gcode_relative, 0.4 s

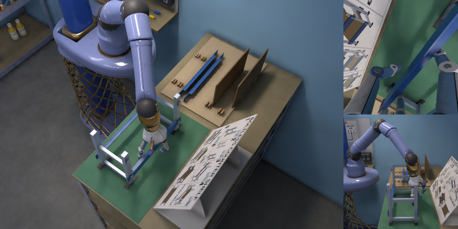R 543 -295 76, 18 0 -98, -98 0 -18, 93, tips 0 -7 146, 69 38 147, -69 39 147. Base. Camera 938 -775 1259, -32 45 -83, 81 59 1

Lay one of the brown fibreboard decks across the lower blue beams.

G91 G1 X-7.2 Y0.8 Z24.7 A-0.2 B0.2 C2.2 S92.8
